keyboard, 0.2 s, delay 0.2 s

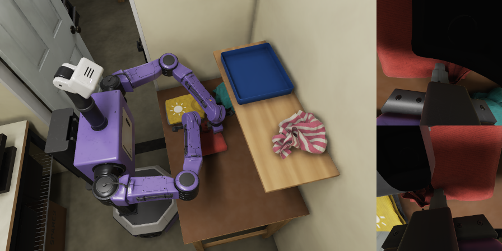R -67 1192 652, 1 100 10, 25 9 -96, 0. L 51 1196 688, 1 100 10, -25 -9 97, 0. Base. Camera 1223, -7 85 52, 100 8 0

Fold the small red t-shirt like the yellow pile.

R> z18 L> z18
